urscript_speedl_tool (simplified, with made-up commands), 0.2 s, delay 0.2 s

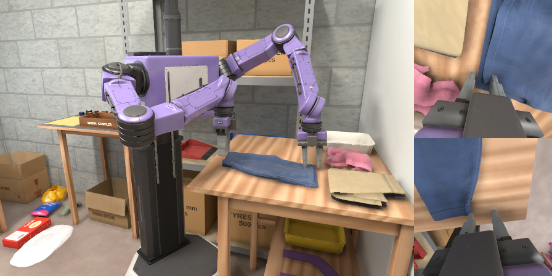R 54 311 930, 0 100 0, -30 0 -96, 38. L 371 373 948, 8 100 -3, -95 9 29, 35. Base. Camera 393, 0 28 96, 100 1 0

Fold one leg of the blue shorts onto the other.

right: speedl(in_tool([0.000, 0.000, 0.000, 0.00, 0.00, 0.00]), a=5)
right: rq_move(152)
left: speedl(in_tool([-0.001, 0.013, -0.001, 0.00, 0.00, 0.00]), a=5)
left: rq_move(177)
set_base([0.000, 0.000, 0.00])
